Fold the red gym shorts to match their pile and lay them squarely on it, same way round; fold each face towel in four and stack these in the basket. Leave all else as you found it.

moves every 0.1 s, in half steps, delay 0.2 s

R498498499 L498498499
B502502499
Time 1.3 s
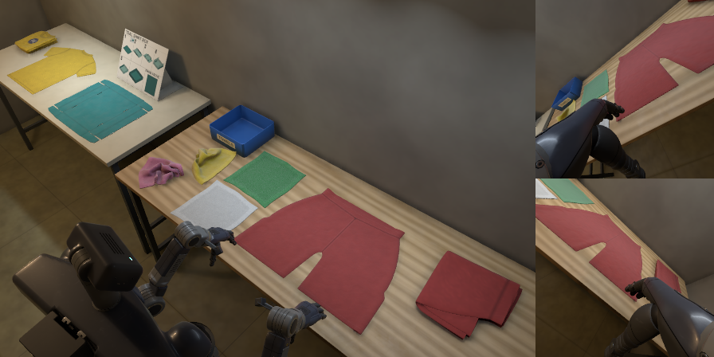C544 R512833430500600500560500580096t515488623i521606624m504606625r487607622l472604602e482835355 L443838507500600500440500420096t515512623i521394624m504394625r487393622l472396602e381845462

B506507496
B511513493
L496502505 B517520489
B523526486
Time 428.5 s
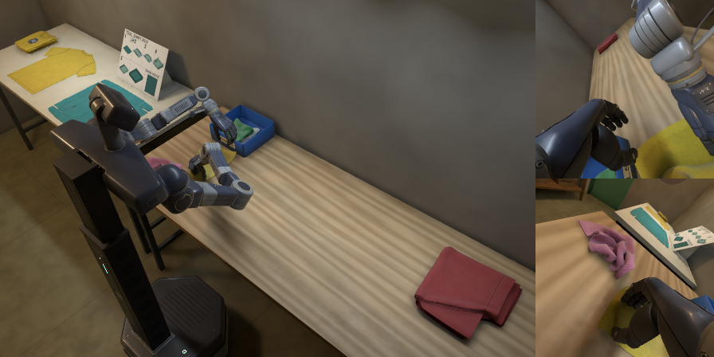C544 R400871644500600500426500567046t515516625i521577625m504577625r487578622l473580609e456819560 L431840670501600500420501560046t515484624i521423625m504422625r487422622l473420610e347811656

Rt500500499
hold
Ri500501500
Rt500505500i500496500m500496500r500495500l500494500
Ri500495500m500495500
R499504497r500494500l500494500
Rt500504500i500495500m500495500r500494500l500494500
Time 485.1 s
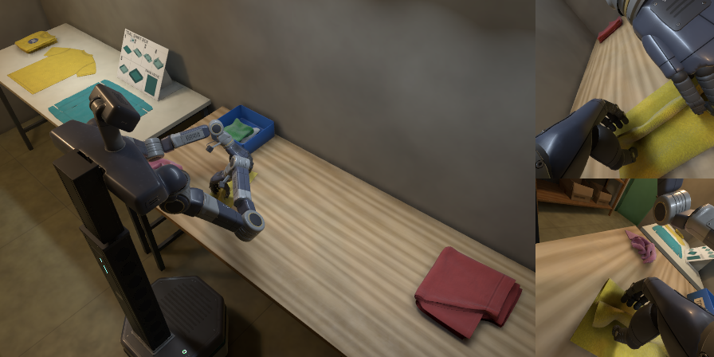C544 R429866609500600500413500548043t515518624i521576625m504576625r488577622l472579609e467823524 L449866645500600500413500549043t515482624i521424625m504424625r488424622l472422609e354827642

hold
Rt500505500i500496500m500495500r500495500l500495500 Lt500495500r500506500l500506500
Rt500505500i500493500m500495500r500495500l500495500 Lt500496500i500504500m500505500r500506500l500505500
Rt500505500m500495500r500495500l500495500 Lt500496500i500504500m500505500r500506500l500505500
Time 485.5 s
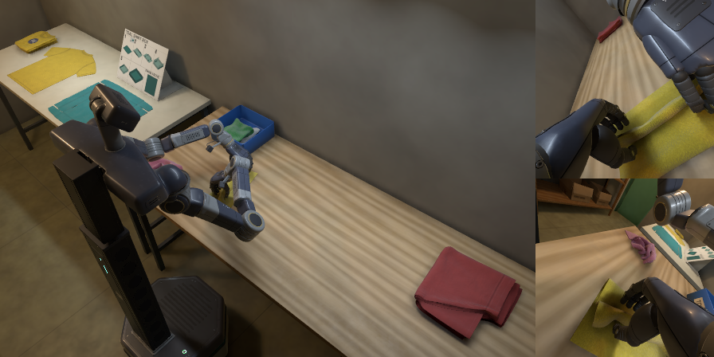C544 R429866609500600500413500548035t515522625i521572626m504572625r488572622l472574609e467823524 L449866645500600500413500549034t515478624i521428625m504429625r488429622l472427609e354827642

Rt500504500i500494500m500495500r500495500l500495500 Lt500496500i500504500m500505500r500506499l500505500
Rt500505500i500493500m500494500r500495500l500495500 Lt500496500i500504500m500505500r500506499l500505500
Rt500505500i500494500m500495500r500495500l501495500 Lt500496500i500504500m500505500r500506500l500505500
Rt500505500i500494500m500494500r500495500l501494500 Lt500495500i500504500m500505500l500505500
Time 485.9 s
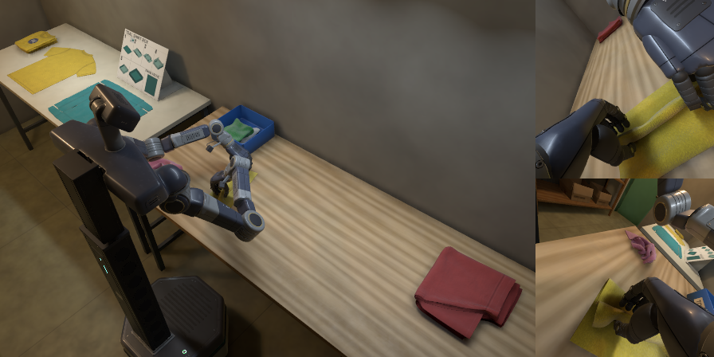C544 R429866609500600500413500548023t515527625i521564626m504566626r488566622l472568609e467823524 L449866645500600500413500549025t515474624i521433625m504435625r488437621l472433609e354827642

Rt500505500i500493500m500494500r500495500l500494500 Lt500495500i500504500m500505500r500505500l500505500
Rt500505500i500493500m500494500r500495500l500495500 Lt500495500i500504500m500505500r500506500l500505500
Rt500505500i500493500m500494500r500495500l500495500 Lt500495500i500505500m500505500l500505500
Rt500505500i500493499m500494500r500495500l500494500 Lt499495500i500505500m500505500r500505500l500505500
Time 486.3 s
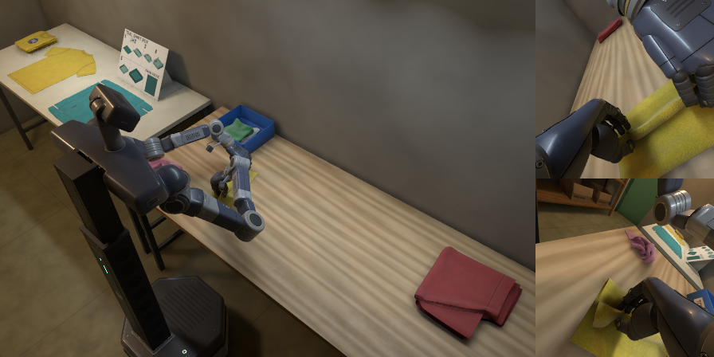C544 R429866609500600500413500548009t515533625i521556626m504558626r488560622l472561609e467823524 L449866645500600500413500549014t516468624i521438625m504441625r487443622l472440609e354827642

Rt500506500i500493499m500494500r500494500l500494500 Lt499495500i500505500m500505500r500506500l501505500
Rt500507499i500493498m500494499r500494500l500494500 Lt500495500i500505500m500505500r500506500l501505500
Rt500508499m500493499r500494500l500494500 Lt500495500i500505500m500505500r500505500l500505500
Rt501512496i499493497m500496498r500494500l500495500 Lt500493500i500506500m500506500l500505500
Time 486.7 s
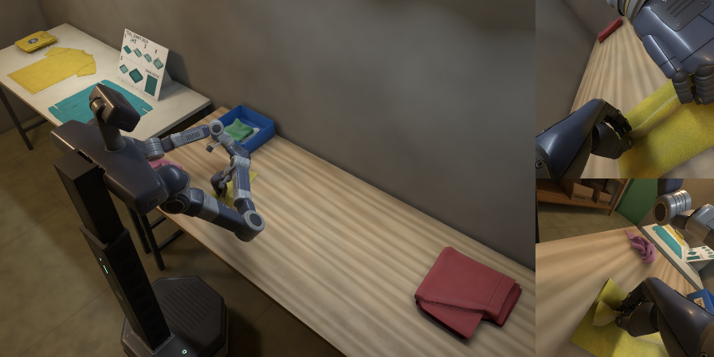C544 R429866609500600500413500548002t515535626i522552626m504552626r487552622l472553610e467823524 L449866645500600500413500549003t515464625i521444626m504447626r487451622l473447609e354827642

Rt502524491i498487494m501494496 Lt500492499i500507499m500507499
Rt504535484i497481491m501491494 Lt500496499i500508499
Rt504537483i497480491m501490495 Lt501488496i499506498m500505497
Lt502475491i498512495m501508495
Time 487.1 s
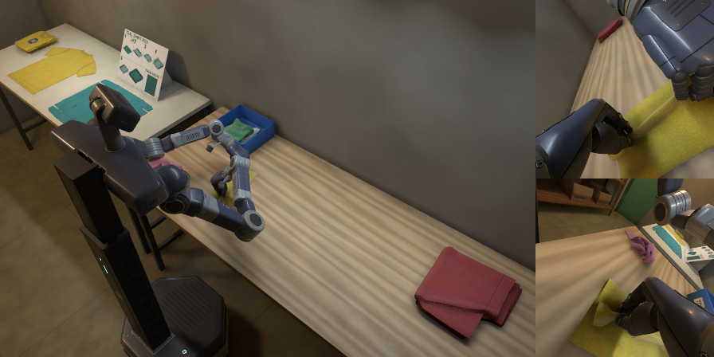C544 R429866609500600500413500548000t515535625i521550626m504550625r487548622l472549610e467823524 L449866645500600500413500549001t515464626i522447626m504449627r487453622l472451609e354827642

Lt504463485i498516493m501511494
Lt505460482i498518492m501512494
hold
Lt505461482
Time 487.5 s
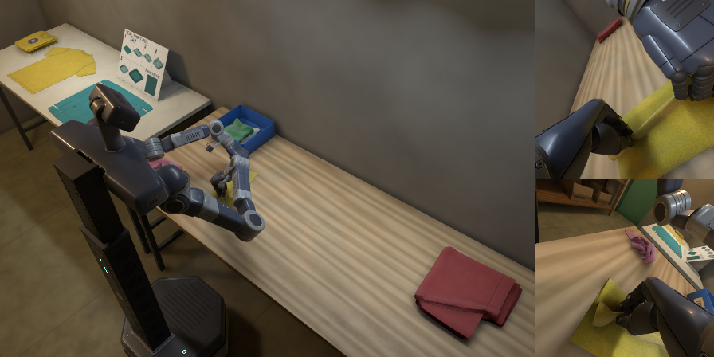C544 R429866609500600500413500548000t515536625i523550626m504550626r487548622l472549610e467823524 L449866645500600500413500549000t514463626i520449626m501450627r487453622l472451609e354827642

hold
hold
R495490502499500497500 L496490500
R489480504498500495500 L490480502499500497500
R487474505498500495500 L486472507496500494500
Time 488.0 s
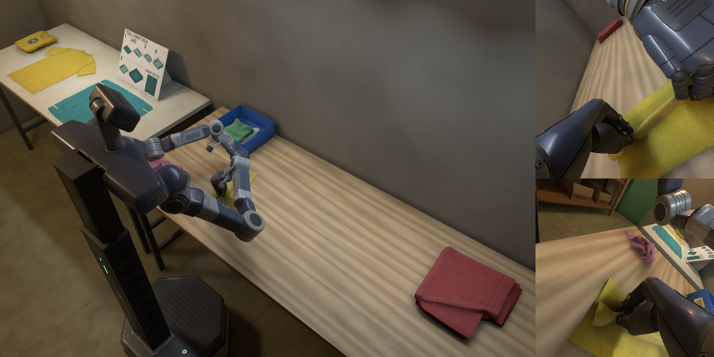C544 R429865609501600500413501548000t515536625i523550626m504550626r487548622l472549610e467823525 L449865645500600500413500549000t515462626i523448626m501450626r487453622l472451609e354827642

R483470508498500495500 L483470508496500494500
R478470510496500494500 L479470508496500494500
R475472511494500493500 L475472511497500492500
R472472514495500491500 L471472516495500491500
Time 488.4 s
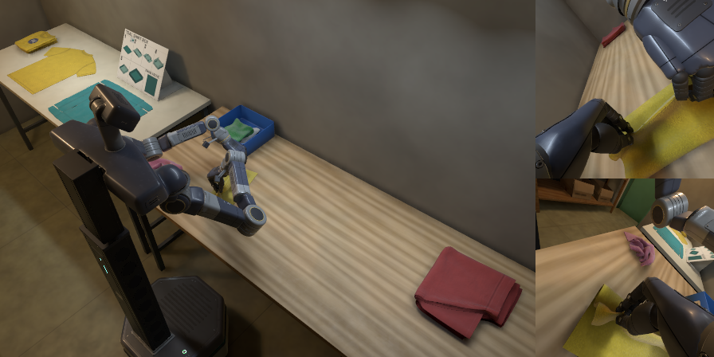C544 R426860611505600497413506548000t515536625i523550626m504550626r487547622l472549610e469820530 L446859646505600497413506548000t515462626i523448626m501450626r487453622l472451609e350828643

R466474518494500489500e508468552 L466474518493500490500
R460478521495500487500e504466561 L460478521492500488500
R457482522493500486500 L454482523493500486500
R455490522493500486500 L454492523491500485500
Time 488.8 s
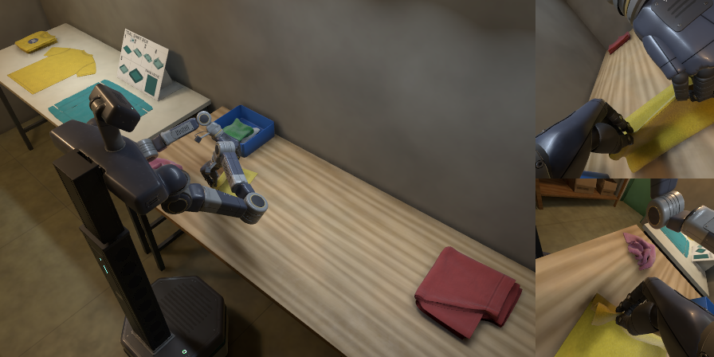C544 R419854615513599493413515548000t515536625i523550626m504550626r487547622l472549610e471813541 L439854650513599493414515548000t515462626i523448626m501450627r487453622l472451609e344830642

R455500522493500486500 L457500522491500485500
R458510521491500485500 L461510520491500485500e467516485
R461516520491500485500 L461514520491500485500
R463518519491500485500 L463518519491502485500
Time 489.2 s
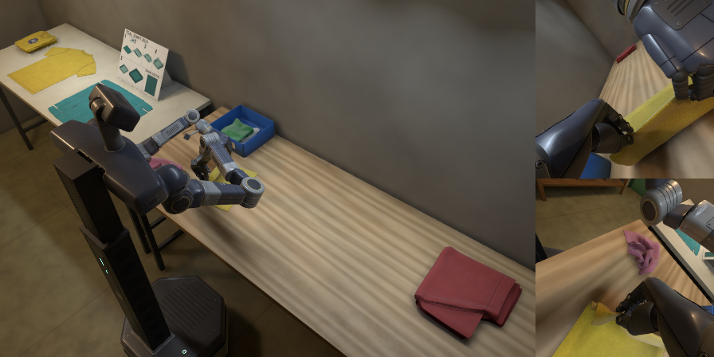C544 R409854620526596486416530546000t515536625i523550626m504550626r487547622l472549610e466808556 L429854656526595486416530546000t515461626i523447626m501450627r487453622l472451609e335835638

R466520518493500486500 L466522518493502486500
R469522515495500487500 L469524515494500489500
R475524513496500489500t504536483 L475522513493500490500
R478524510497500492500 L478524510494500493500
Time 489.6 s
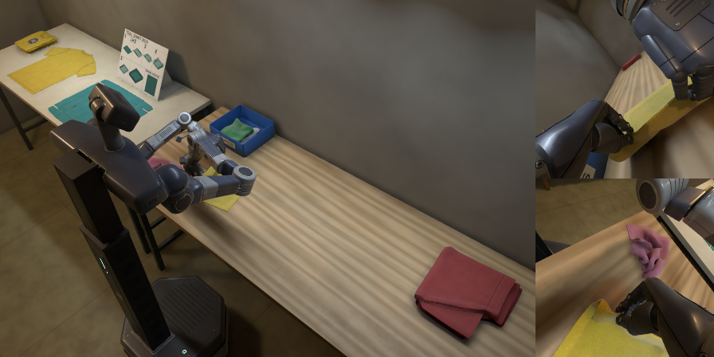C544 R402859624536591480420541544000t515536625i523550626m504550626r487547622l472549610e459806568 L422859660536591480420541545000t515461626i523447626m501450627r487453622l472451609e331839634

R481524509496500494500e475496526 L481524509496500494500
R484522506496500494500 L484522506496500494500
R487518505498500495500 L487518505498500495500
L493510501
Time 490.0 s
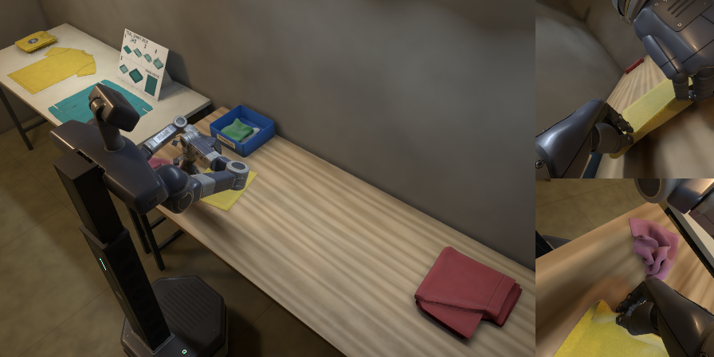C544 R398864626540589478422546543000t515536625i523550626m504550626r487547622l472549610e453805574 L418864662540589477422546543000t515461626i523447627m501450627r487453622l472451609e329840631

L496502498
hold
R499500497
R499500497
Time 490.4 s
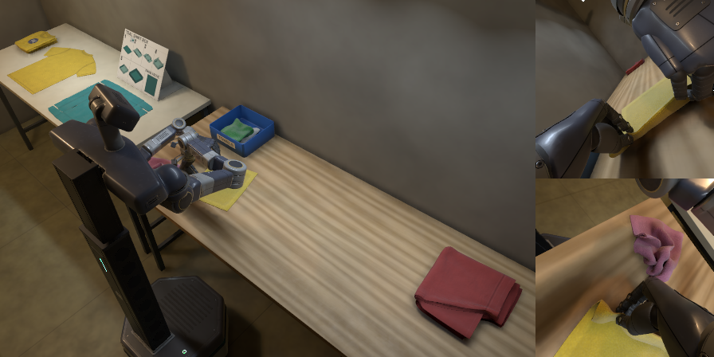C544 R398865627541588477423547543000t515536625i523550626m504550626r487547622l472549610e452806575 L417865662541588477423547543000t515461626i523447627m501450627r487453622l472451609e329840631

hold
hold
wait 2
R496502500499500497500 L496502500498500499500
R490506502 L492506503499500497500
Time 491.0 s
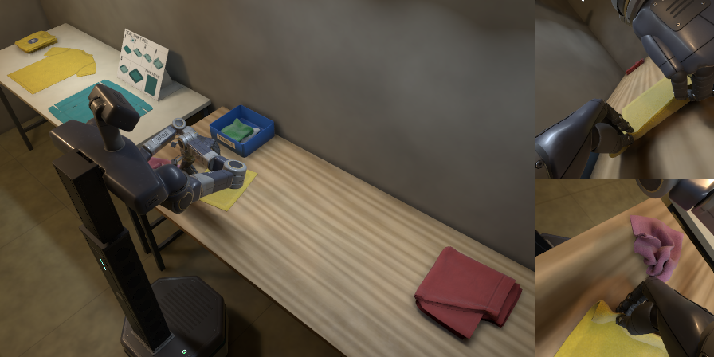C544 R397865627541588477423547543000t515536625i523550626m504550626r487547622l472549610e452806575 L417865662541588477423547543000t515461626i523447627m501450627r487453622l472451609e329840631

R487510505499500497500 L487510505499500497500
R487512505499500497500 L484512506499500497500
R487512505499500497500 L487512505499500497500
R489510504499500497500 L490508502499500497500
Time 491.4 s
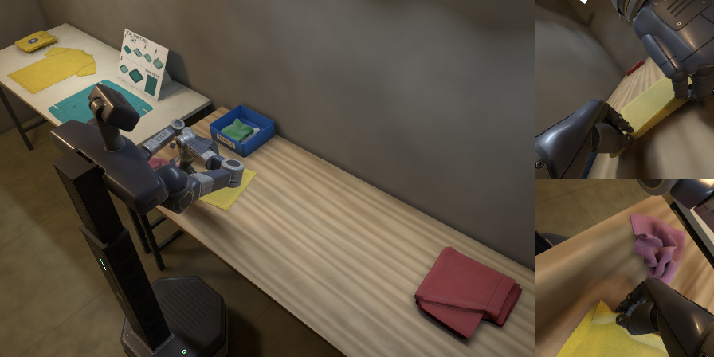C544 R395867628543587476424549542000t515536625i523550626m504550626r487547622l472549610e449806577 L415867664543587476424549543000t515461626i523447627m501450627r487453622l472451609e328841630

L496504500
R499500497
hold
hold
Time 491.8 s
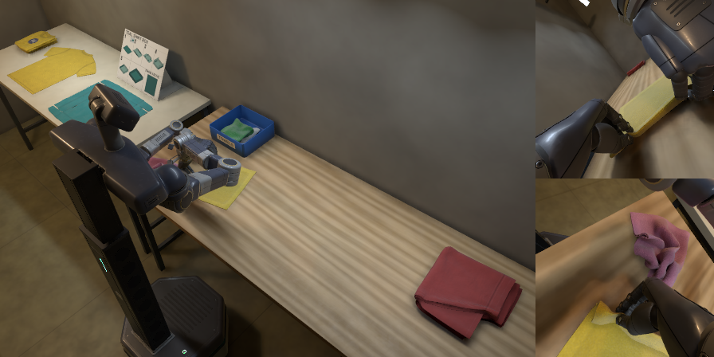C544 R394869629544587476424550542000t515536625i523550626m504550626r487547622l472549610e447806578 L414869665544587476424550542000t515461626i523447627m501450627r487453622l472451609e328841630

L499498497
Ri496481491 Lt504464483
R499496497502500501500t503525489i497490495m500498497r499506500l499506501 L499496497t502476490i497509497m503504496r499494501l498494501
R499494497503500503500t501502497i499508500m500512499r499515501l498515501 L499494497501500503500t501499497i499494499m502490499r499485501l498486501
R501492498t501485500i500520500m500519501r500523500l500522500 L499492497502500505500t500518499i499482499m501483499r499477500l499479501
R501492498501500503500t501481500i500519500m500515500r500518500 L501492498503500503500t500520499i499482498m501481499r500484499l502480499
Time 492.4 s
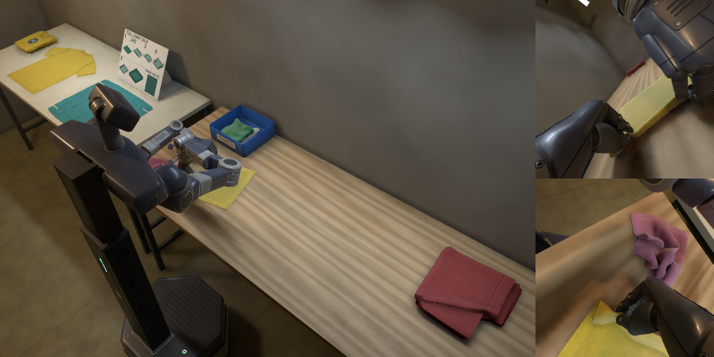C544 R393868629543587477424549542000t514538624i521553626m504554625r487553622l471555610e447806578 L413868665543587476424549542000t515460625i522445627m503446626r487447623l471445610e328841630

R501496498501500503500t501482500i499517499m500514500r501508499l501509499 Lt500520499i499484498m501484499r501492499l503492499
Rt500493499i499507499m500507499r501505499l501506499 L499498497502500501500t500508500i499494500m501493500r501494499l501494499
Rt500499500i500502500m500504500 Lt500501500i500499500l500497500
Rr500503500
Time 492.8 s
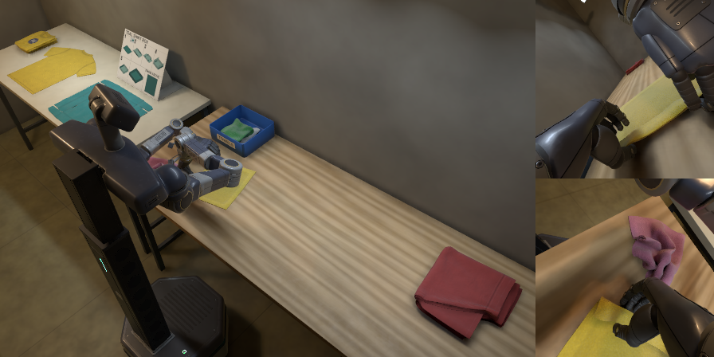C544 R393868629541588477423547542038t515520624i521573625m504572625r487570622l472572610e448806577 L413868665541588477423547543039t515480624i521426625m504427625r487431622l473428609e328841631

hold
R499498497t500501500m500499500
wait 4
L502498496
hold
hold
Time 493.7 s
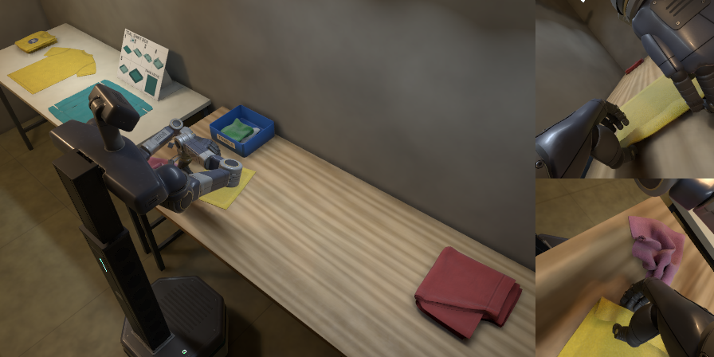C544 R393868629541588477423547542037t515521624i521573626m504572625r487573622l472575609e448806577 L413868665541588477423547543037t515479624i521427625m504427626r487427621l472425609e328841631

hold
R496490494504500506500t500492500i500508500m500509500r500509500l500508500 L501490503504500506500t500508500i500492500m500492499r500492500l500491500
R493482490508500512500t500490500i500510500m500511500r500510500l501508500 L501480507506500511500t500510500i500490500m500490499r500490500l501492500
R490476487509500515500m500509500r500509500 L503474508508500517500m500491500l501493500
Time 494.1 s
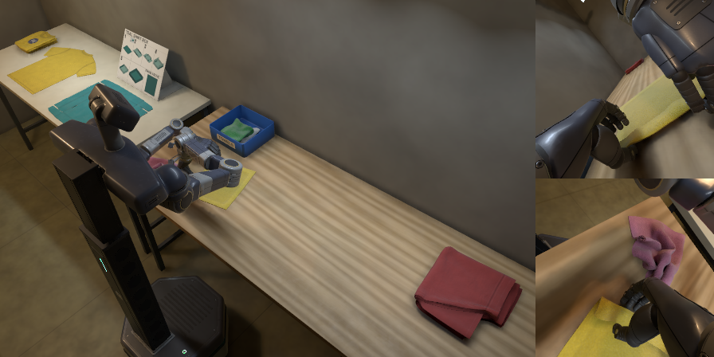C544 R393866629539590479421544543044t515517624i521577626m504577625r487577622l472579609e449807577 L413866666538590479422544544044t515483624i521423625m504423625r487423621l472420610e328840631

R490472487510500517500l500504500 L502472510511500520500l500496500
R490472487512500523500e530510467 L504470511513500521500
R492476488514500524500 L505472509514500522500
R499482488515500526500 L506480505515500524500e507472534
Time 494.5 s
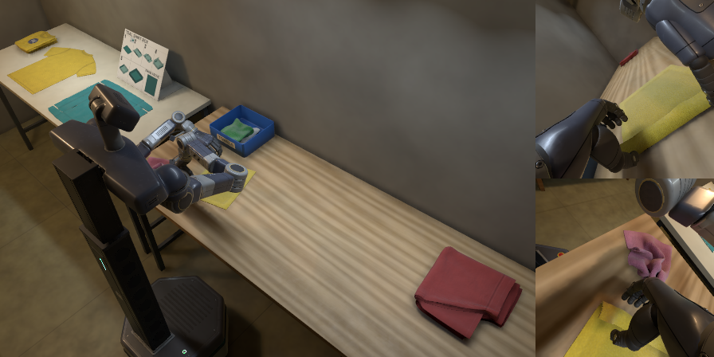C544 R390861627527595485417530546057t515511624i521583626m504583625r487583622l472585609e454809571 L413861668526595485417530546056t515489624i521417625m504417625r487417621l473415610e329836637

R502488490514500528500 L506486501515500526500
R506492492514500528500 L510490498516500527500
R509494491516500527500 L511492494516500529500
R513496490516500527500 L513494490516500529500
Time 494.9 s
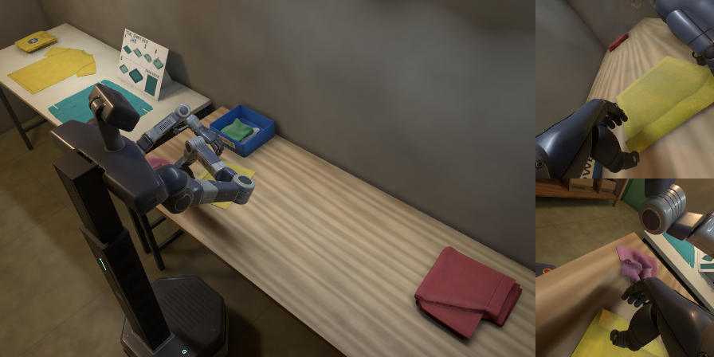C544 R390858625504600498412504548057t515511624i521583626m504583625r487583622l472585609e460816559 L415858670504600498413504549057t515489624i521417625m504417625r487417621l472414610e331831643

R514496489515500526500 L514494489516500527500
R516498488515500526500 L514496489515500524500
R516498488513500525500 L515498487514500524500
R516498489512500523500 L516498488513500521500
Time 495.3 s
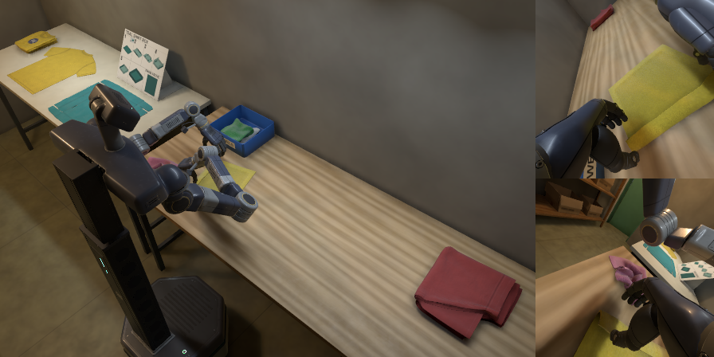C544 R392858624485599508414483548057t515511624i521583626m504583625r487583622l472585609e460826544 L417858668485599508414483548057t515489624i521417625m504417625r487417621l472414610e337825648

R516500489512500518500e489524456 L516498488512500518500
R515500491509500515500 L512498488510500517500
R512500492507500514500 L511498490508500512500
L506500492504500506500
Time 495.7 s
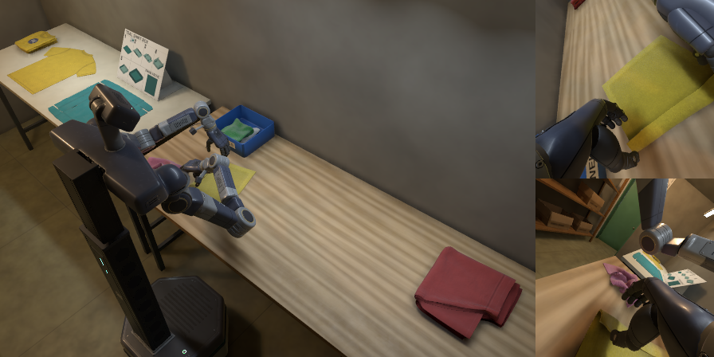C544 R395857623471594517418466546057t515511624i521583626m504583625r487583622l472585609e457832533 L419857666470594517418466546057t515489624i521417625m504417625r487417621l472414610e345820651

hold
L498498499
hold
hold
